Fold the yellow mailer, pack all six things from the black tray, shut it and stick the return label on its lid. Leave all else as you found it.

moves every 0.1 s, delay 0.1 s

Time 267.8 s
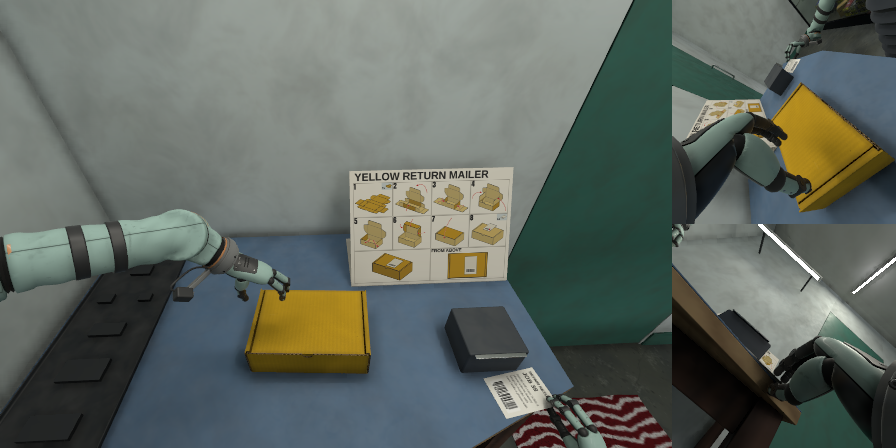C539 R605664311480526594495404526007t513530605i518549606m503549605e574632227 L465625346500599514400501491059t513496605i517425605m503424606e394559290 E500535

R500498500t500506500i500494500m500495500
Ri500495500m500495500
Rt501506498i500496498m500499499
Rt502512495i499493496m500497498 L500499499
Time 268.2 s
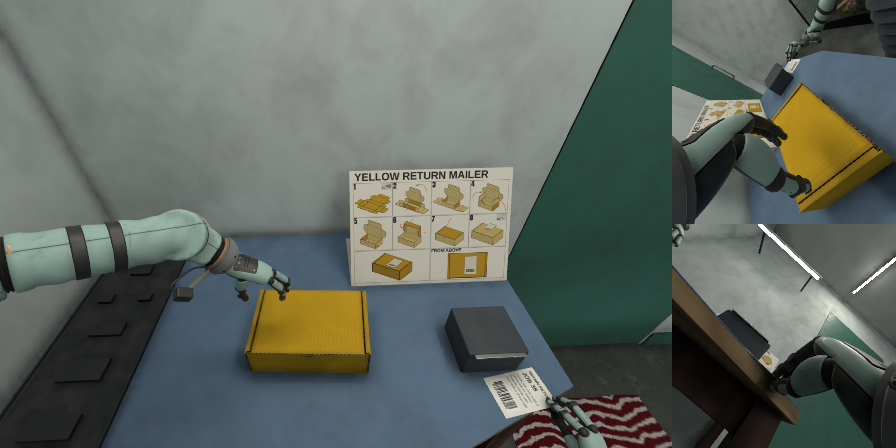C539 R605663311480526594495404526000t512533606i518545606m503545606e574632227 L465625346500599514400501491059t513496605i517425605m503424606e394559290 E500535

Rt503519491i499489494m501495496
Rt503520491i499488495
R500498500i499488495m501494497
hold
R499497500
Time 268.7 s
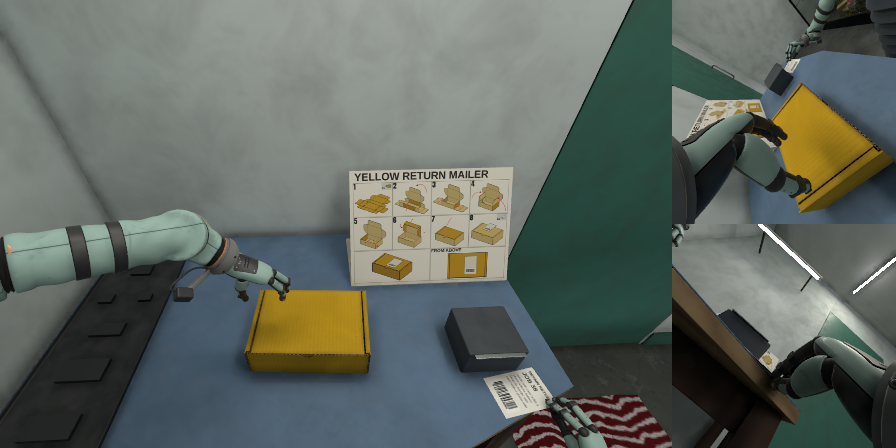C539 R605663311480526594495404526000t513535604i519544605m504544604e574632227 L465625345500599514400501491059t513496605i517425605m503424606e394559290 E500535

R499496500t502517493m500496498
R499495499t502518492m500495498
R499494499
R499495499t503519492
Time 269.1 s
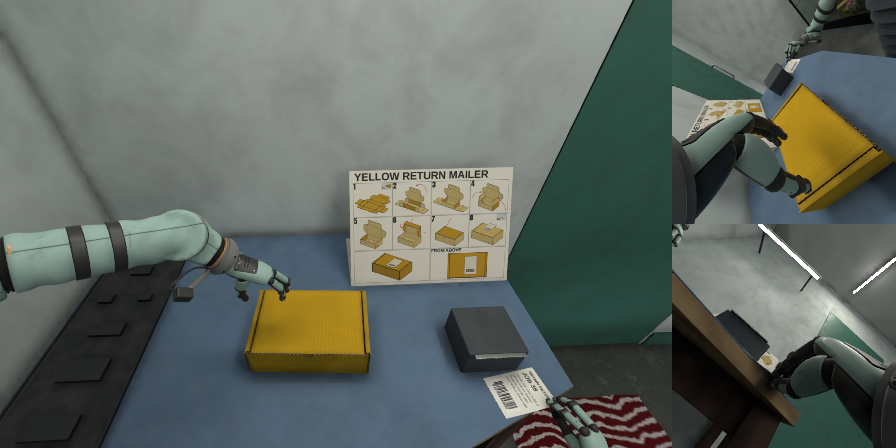C539 R605662311480527594495404526000t512535604i519543605m504544605e573632226 L465625345500599514400501491059t513496605i517425605m503424606e394559290 E500535

hold
hold
hold
R499497499t505528485i497483491m500492495
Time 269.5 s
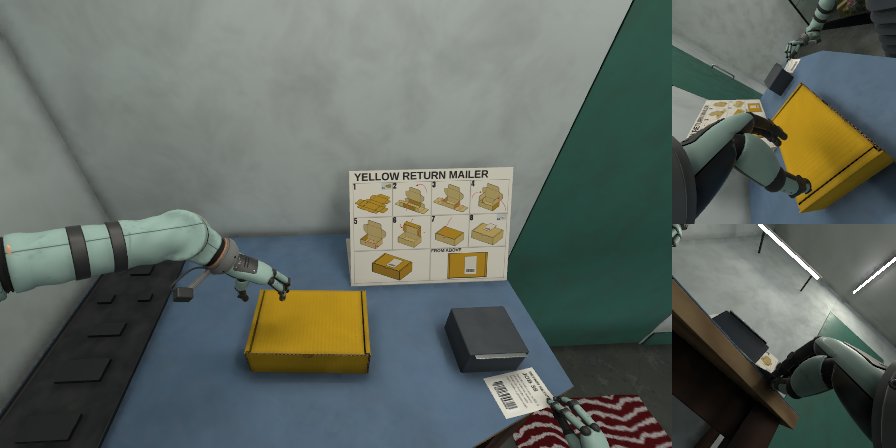C539 R605662311480526594495404526000t512535604i519543605m504544605e573632226 L465625345500599514400501491059t513496605i517425605m503424606e394559289 E500535

R499496499500500499500t506534479i497479488m500490494
R499496500500500498500t506535478i497478487
R499496500499500498500t507535478
R499495500499500498500
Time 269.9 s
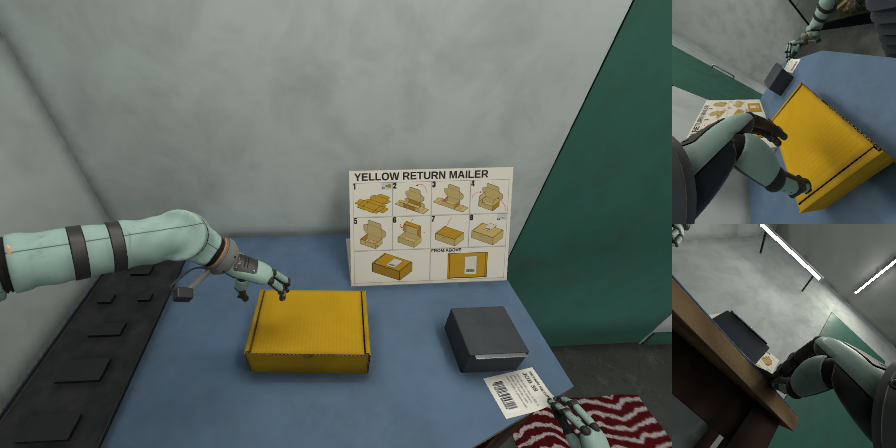C539 R605662311480528594493404527000t512535604i517542605m504543604e573632225 L465625345500599514400501491059t513496605i517425605m503424606e394559290 E500535

R498494500499500497500
R498494500498500496500
R498494500498500496500
R498495499498500496500t506532481i498480489m500491495
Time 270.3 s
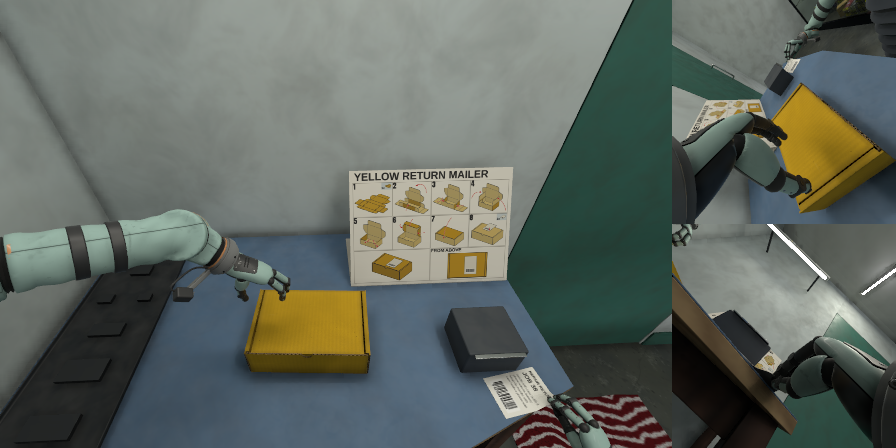C539 R605660311482532593489405530000t512536604i517542605m504543604e571632223 L465625345500599514400501491059t513496605i517425605m503424606e394559289 E500535

R498495499498500496500
R498495499498500496500t507534479i498478487m500490494
R498494499498500496500
R498495499t507533479m498488493
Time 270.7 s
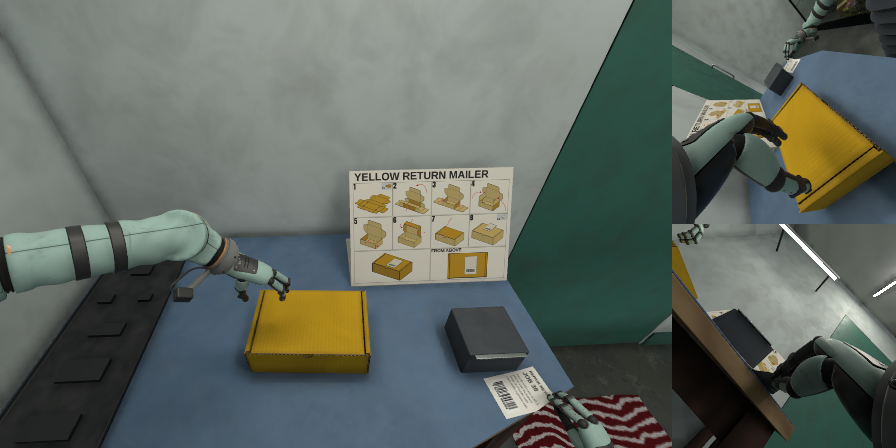C539 R604659311484536592483407534000t512536604i518543605m507544605e570632221 L465625345500599514400501491059t513496605i517425605m503424606e394559289 E500535

R499496499500500499500
hold
R500498498500500500500m501489494
hold
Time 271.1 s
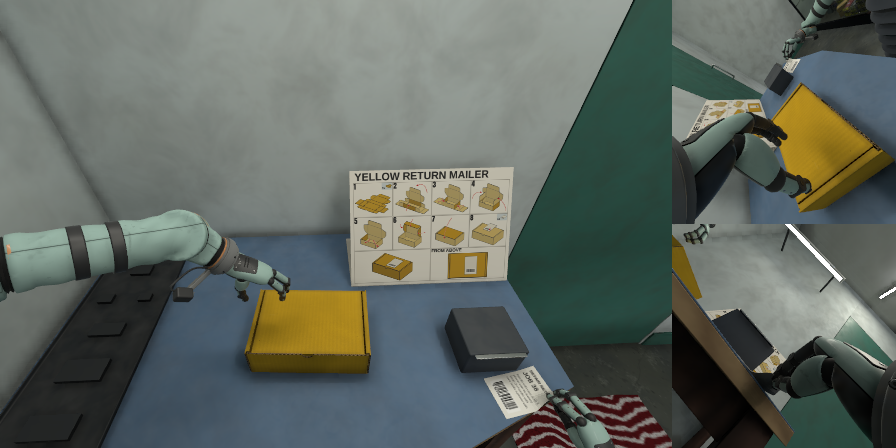C539 R604659312485537592481408535000t512536604i518543605m502544605e570632221 L465625345500599514400501491059t513496605i517425605m503424606e394559289 E500535

R500496499500500499500
R499494499499500498500
R498493499498500497500
R498492500498500496500
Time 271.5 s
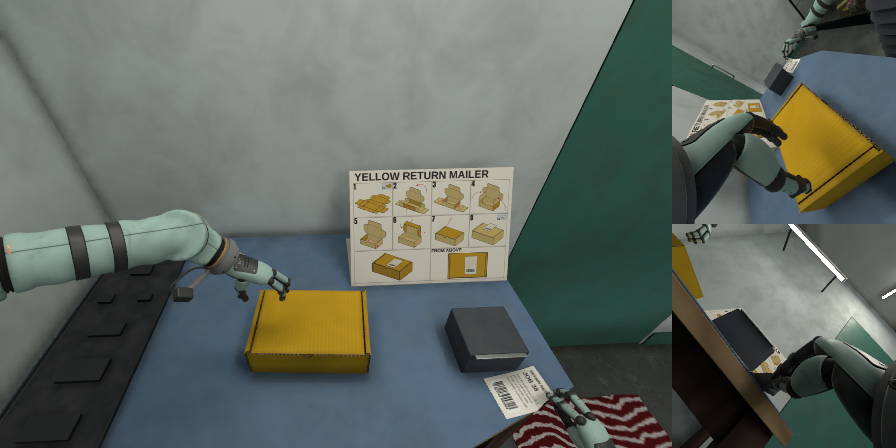C539 R604658312486539591479409536000t512536604i518543605m502544605e569632219 L465625345500599514400501491059t513496605i517425605m503424606e394559289 E500535

R498491500498499496500
R498490500498499497500
R498490500499500497500
R498490499500500497500
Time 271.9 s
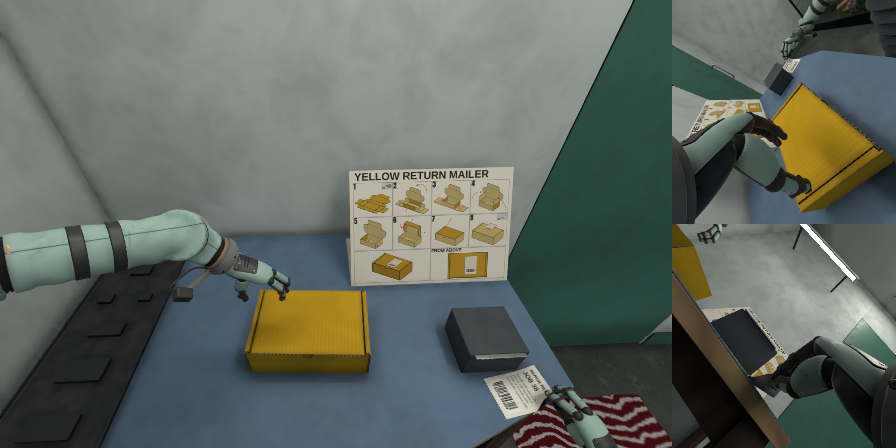C539 R603656312488544589474412540000t512536604i518543605m502544605e568632217 L465625345500599514400501491059t513496605i517425605m503424606e394559289 E500535

R498489499500500498500
R498488500499500498500
R500499498501500500500t506535478m502489493
hold
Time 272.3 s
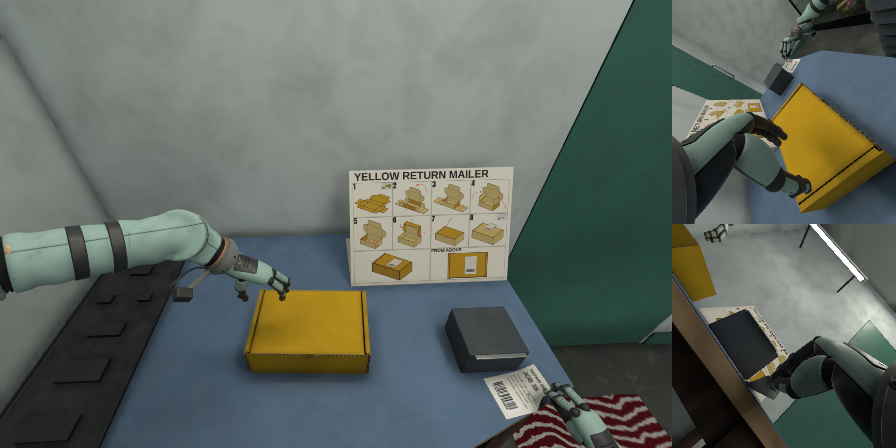C539 R602655313489547588471414542000t512535604i518542605m502544605e567632217 L465625345500599514400501491059t513496605i517425605m503424606e394559289 E500535

Rt506533480i498477486m502488492
hold
hold
hold
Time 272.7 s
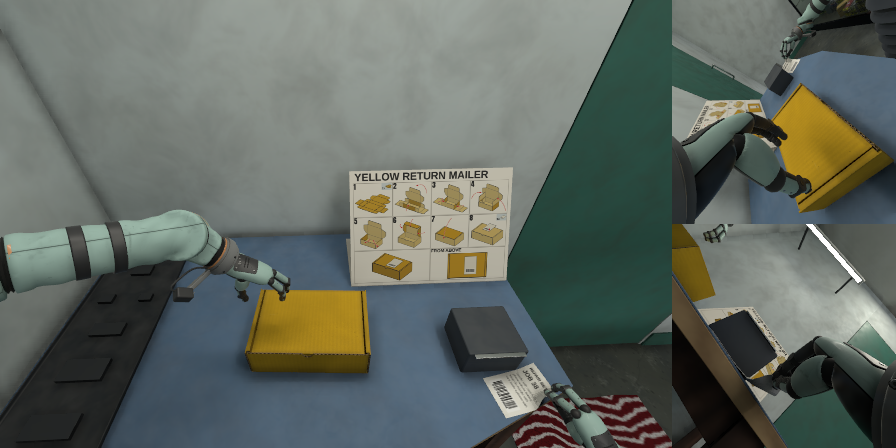C539 R602656313489545589472413541000t511537603i517543605m501545605e568632218 L465625346500599514400501491059t513496605i517425605m503424606e394559290 E500535

R499498500
R497497500501499498500
R496496499501499496500
R495495499501500496500
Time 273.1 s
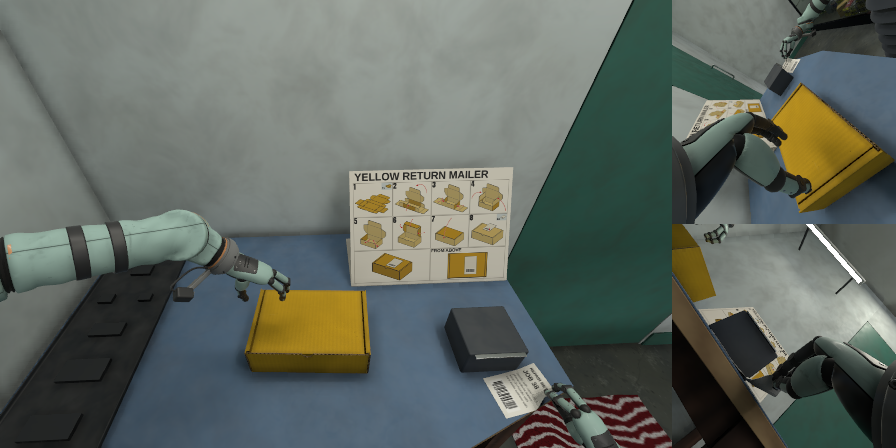C539 R602655312489545589469414540000t511537604i517542605m501545605e568632217 L465625346500599514400501491059t513496605i517425605m503424606e394559290 E500535

R494495499501500496500
R494495498501499496500
R495496498501499496500
R495496498501499496500t509532480m504486492
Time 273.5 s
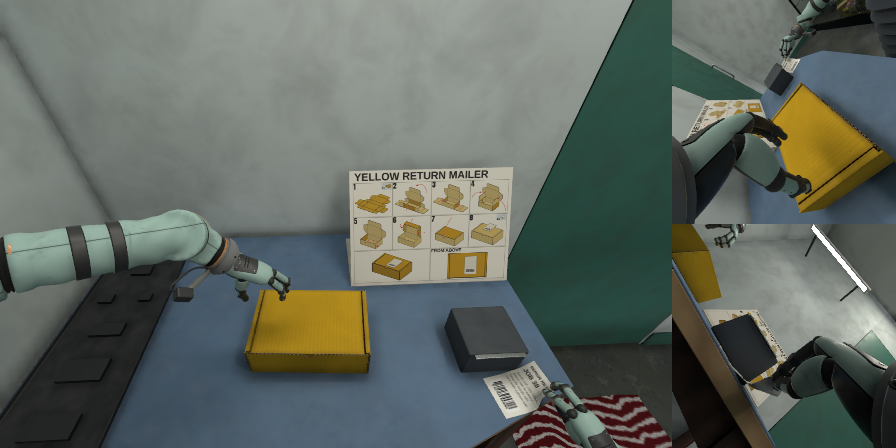C539 R600653312492545589464415539000t510537603i517542605m501546605e566632216 L465625346500599514400501491059t513496605i517425605m503424606e394559290 E500535

R494495498501499497500
R494495499502499497500
R495495499502499496500
R495495499501499496500
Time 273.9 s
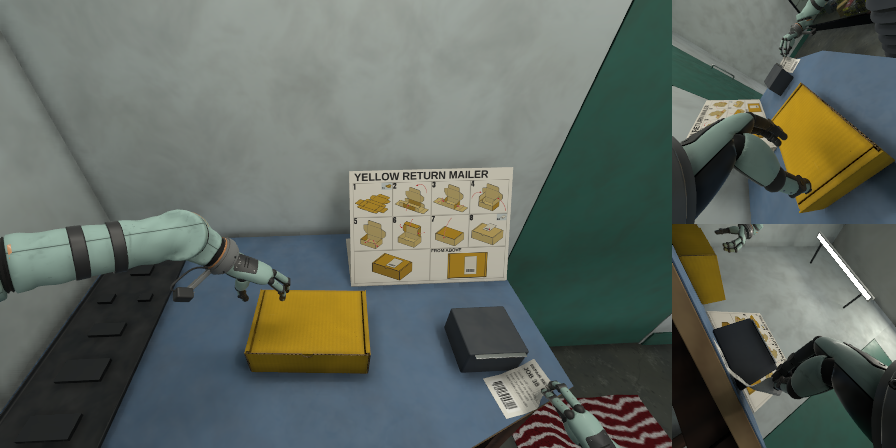C539 R599652312494543590458417537000t510537603i517542605m501546605e565632215 L465625346500599514400501491059t513496605i517425605m503424606e394559290 E500535

R494496499501499497500e502499494
R494496499502499497500t510531480e504499493
R495496498502499497500e502499495
R495495499501499497500
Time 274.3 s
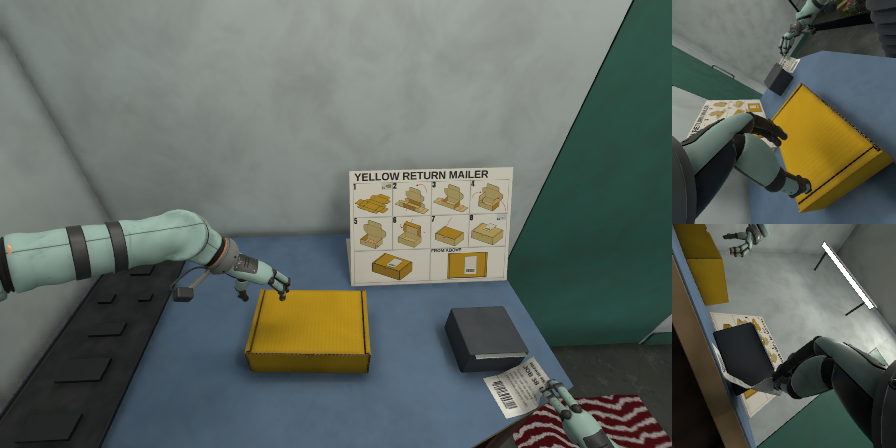C539 R597650311496541591453419535000t509537603i517542605m501546606e565631213 L465625346500599514400501491059t513496605i517425605m503424606e394559290 E500535

R495495499501499497500t511531481m503485491
R495496499501499497500
R495496499501499497500
R496496499
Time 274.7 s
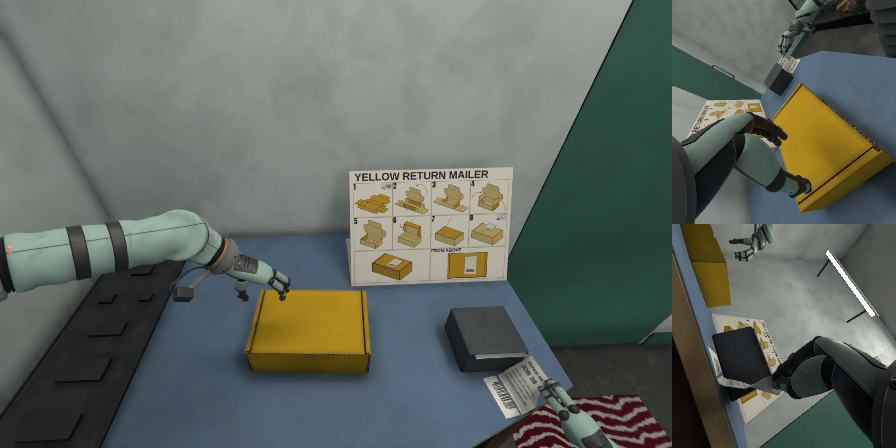C539 R595648311497540591449421533000t511538603i517542605m503546605e564631212 L465625346500599514400501491059t513496605i517425605m503424606e394559290 E500535

R497495499501500498500t509529482
R497494498501500498500t509523488i498482490m501488493e500499495
R497494497500500498500t509522489i499483491m501488494e503498493
R497494497e504498493
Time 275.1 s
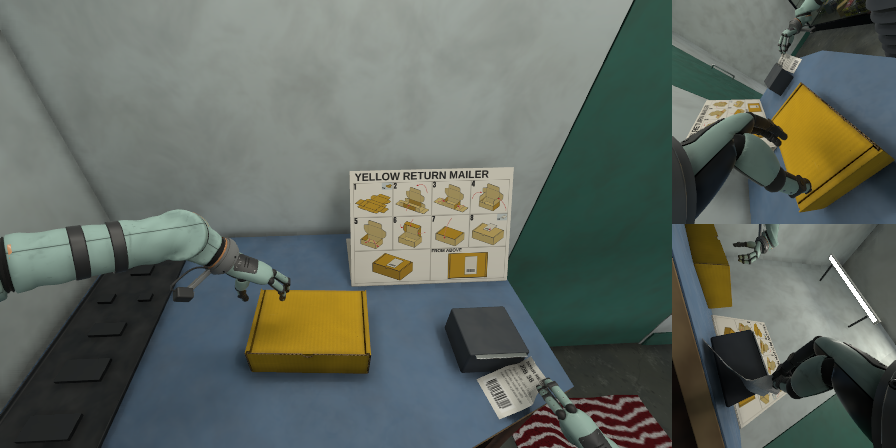C539 R594646310498540592447422533000t512537603i518543605m502545605e564631209 L465625345500599514400501491059t513496605i517425605m503424606e394559290 E500535

R497494498501499499500m503490495e503499494
R497495499501499499500e501500497
R497495499500500498500e500499497
R497494498e501498495
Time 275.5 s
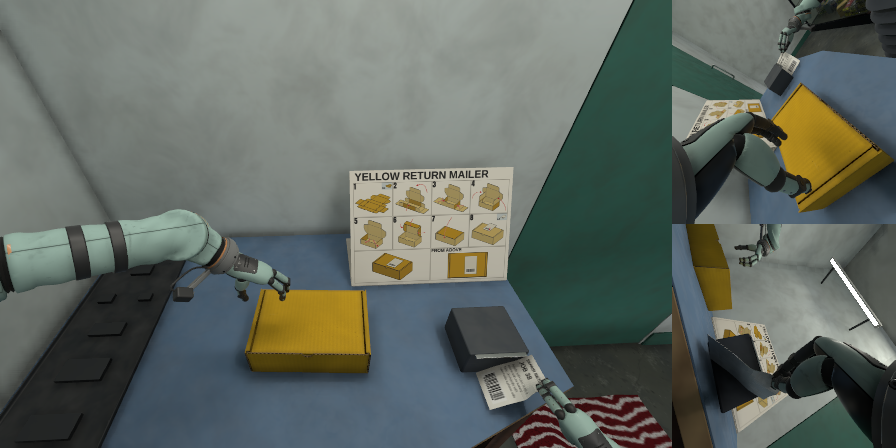C539 R592644310498539592445423532000t513536604i517543605m505544605e565630207 L465625345500599514400501491059t513496605i517425605m503424606e394559290 E500535

R497494497500500499500e503498494
R497494498501500499500e504498494
R497494498501500499500e505498495
R498494498e505498494
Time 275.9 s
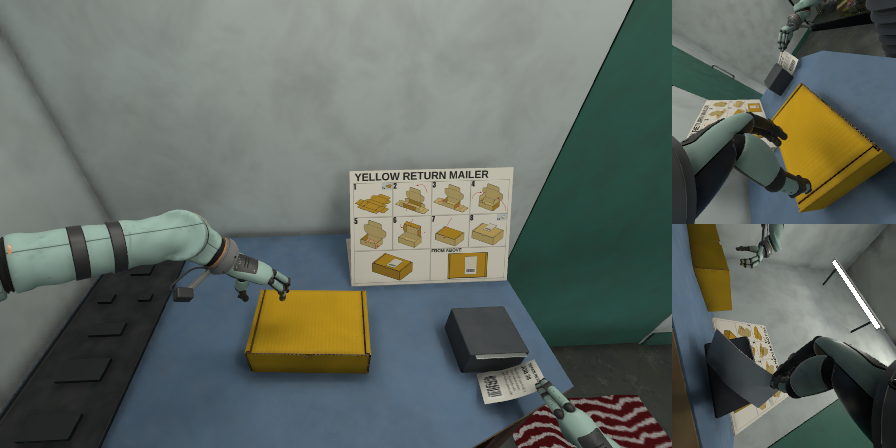C539 R591642310499539592443424532000t514536604i517543605m506544605e566629204 L465625346500599514400501491059t513496605i517425605m503424606e394559290 E500535

R498494499500499499500e506498495
R498494499e506498495
R498494498e505498494
R498494498e505498494
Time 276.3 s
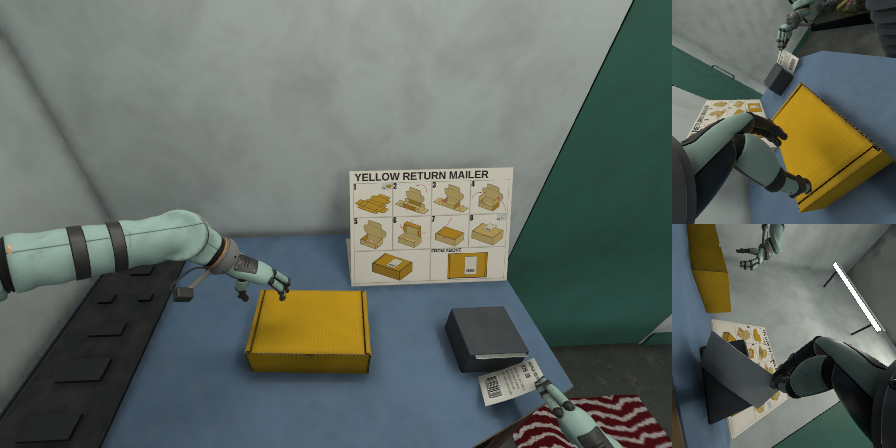C539 R590640309499539592442425532000t514536604i517543605m506544605e569628202 L465625346500599514400501491059t513496605i517425605m503424606e394559290 E500535

R498494498e505497494
R498494499e506497494
R497494499e505498495
R498494498e502499496
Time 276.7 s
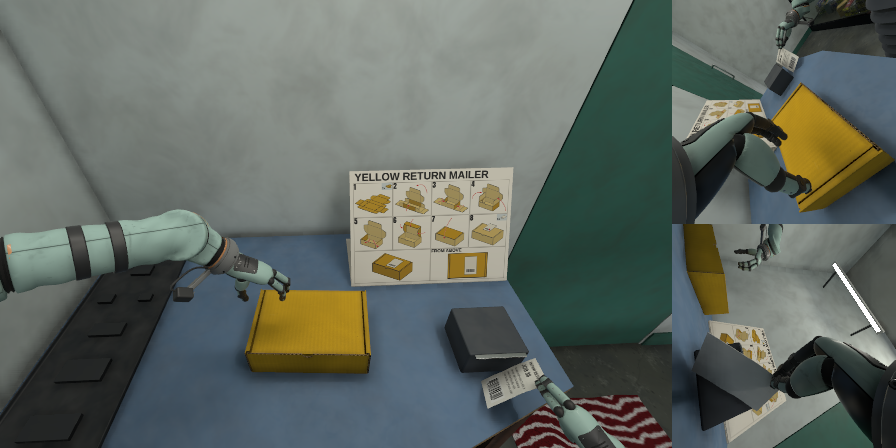C539 R589638309499539592442425532000t514536604i517543605m506544605e571627199 L465625346500599514400501491059t513496605i517425605m503424606e394559290 E500535

R498494498t506524488m498491494e501499497
R498494499e503498496
R498495499e504498496
Rt506524488i499482490m501495497e502498498
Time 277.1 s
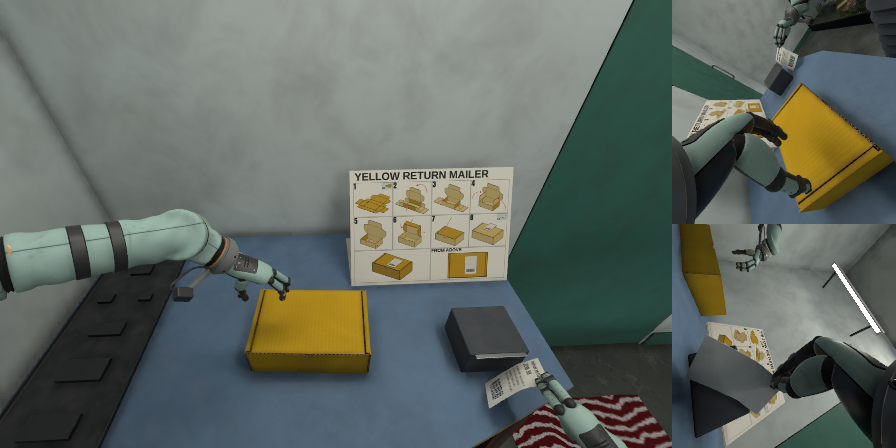C539 R588636309499539592442425532000t514536604i517543605m502543604e572626198 L465625346500599514400501491059t513496605i517425605m503424606e394559290 E500535

R500498499m502497499
R500498499
Rt505524488i498482491m501494497
hold
